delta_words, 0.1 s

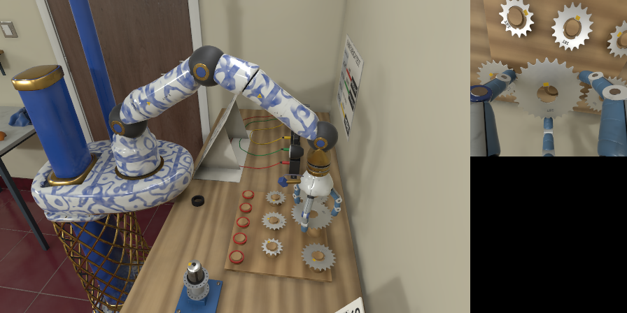R 201 626 648, 1 100 0, 49 0 87, 111, tips 0 -65 147, 54 31 147, -55 31 147. Base. Camera 1553, -2 55 84, 100 3 0

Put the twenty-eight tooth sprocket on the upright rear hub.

R left 40 up 21 near 26 cw 3 close 15t500506501i490495501m509496501 B500500500
